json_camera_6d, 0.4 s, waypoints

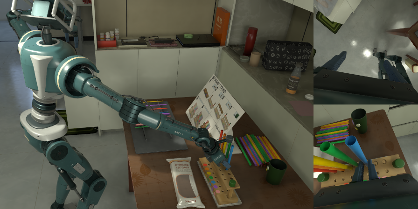R 304 258 1276, 60 61 52, 20 51 -84, 14. L -547 -396 1891, -5 85 52, 66 42 -62, 110. Base. Camera 1766, 4 -85 -52
{"right": {"position": [0.304, 0.258, 1.276], "rotation": [0.777, -0.604, -0.178, 0.204, 0.510, -0.836], "gripper": 0.014}, "left": {"position": [-0.547, -0.396, 1.891], "rotation": [0.749, -0.315, 0.583, 0.661, 0.416, -0.625], "gripper": 0.110}, "base": [0.000, 0.000, 0.000]}

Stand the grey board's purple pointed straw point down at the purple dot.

{"right": {"position": [0.242, 0.241, 1.291], "rotation": [0.732, -0.680, -0.029, 0.325, 0.387, -0.863], "gripper": 0.014}, "left": {"position": [-0.547, -0.396, 1.891], "rotation": [0.749, -0.316, 0.583, 0.661, 0.415, -0.625], "gripper": 0.110}, "base": [0.000, 0.000, 0.000]}
